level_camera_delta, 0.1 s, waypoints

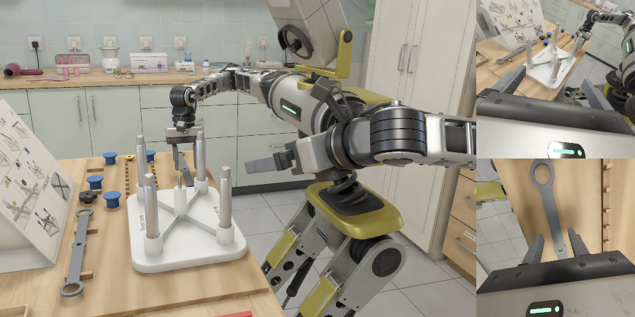R -151 462 1157, 4 99 -14, -97 1 -26, 47. L 71 230 616, -60 41 69, 75 0 66, 110. Base. Camera 507, 1 35 94, 100 -2 0

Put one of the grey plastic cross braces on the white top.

R500520500500500500500 L499500500 B500500500
